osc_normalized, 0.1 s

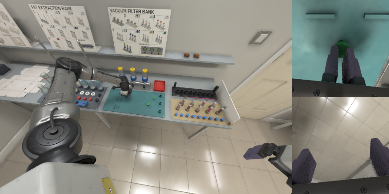R 464 -138 1199, 0 0 -100, 0 -100 0, 94. L 357 577 820, 0 0 -100, 79 61 0, 11. Head 55 54. Camera 201 60 1517, 33 48 -81, 82 -57 0

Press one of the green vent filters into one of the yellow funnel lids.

[0.000, 0.000, 0.000, 0.000, 0.000, 0.000, -1.00, 0.000, 0.000, 0.000, 0.000, 0.000, 0.000, 0.98, 0.000, 0.000]
